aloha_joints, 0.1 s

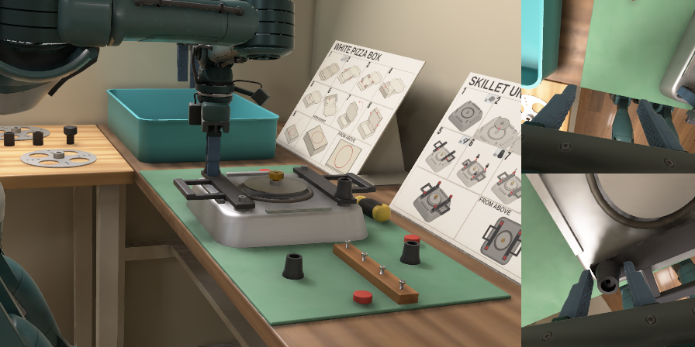R joints 88 -2 -103 86 -91 77 -78, 390 90 883, 0 0 -100, -24 -97 0, 41. L joints 100 67 -93 116 -84 93 -132, 401 296 1011, 1 -1 -100, 0 -100 1, 80. Torso joints 399. Base. Camera -54 -1245 1241, 36 90 -25, 93 -36 6
[1.749, 1.177, -1.630, 2.018, -1.466, 1.627, -2.299, 0.73, 1.535, -0.028, -1.795, 1.502, -1.596, 1.348, -1.359, 0.37, 0.399, 0.000, 0.000, 0.000]

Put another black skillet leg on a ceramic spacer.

[1.749, 1.177, -1.630, 2.018, -1.466, 1.627, -2.299, 0.73, 1.539, -0.023, -1.792, 1.507, -1.592, 1.352, -1.359, 0.37, 0.399, 0.000, 0.000, 0.000]
